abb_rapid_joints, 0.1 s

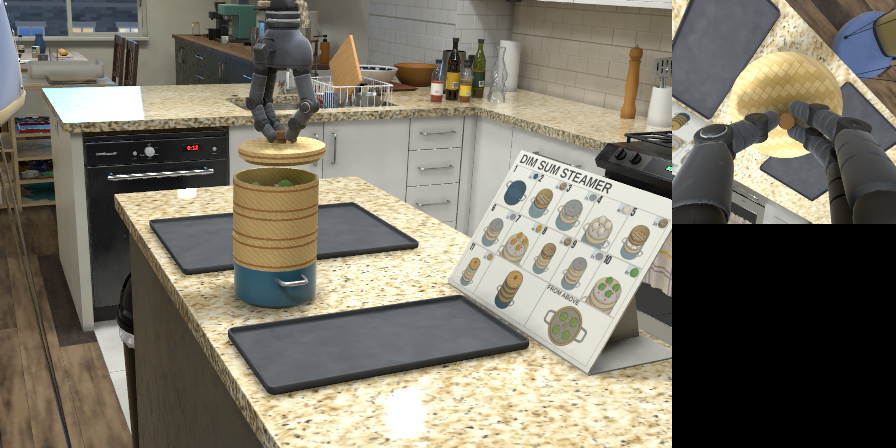R joints 118 46 -120 118 -74 11 19, 677 -279 319, 1 -1 -100, -76 65 -2, 10, tips 0 -17 176, 15 16 178, -15 15 178. Torso joints 924. Base. Camera 501 -1705 583, 18 94 -29, 98 -18 3
MoveAbsJ [117.6,46.4,-119.5,118.0,-74.0,11.0,19.0], vmax, fine, tool0;
g_MoveTo 9.7;
Set_thumb [0.0,-16.8,175.9];
Set_index [15.2,15.7,178.0];
Set_middle [-15.2,15.2,177.5];
Set_torso [924.0];
Set_base [0.0,0.0,0.0];

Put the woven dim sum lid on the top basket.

MoveAbsJ [115.8,46.1,-119.9,118.9,-72.7,9.7,20.1], vmax, fine, tool0;
g_MoveTo 0.0;
Set_thumb [0.0,-7.0,172.3];
Set_index [15.2,7.3,175.1];
Set_middle [-15.2,8.2,174.9];
Set_torso [925.2];
Set_base [0.0,0.1,0.0];
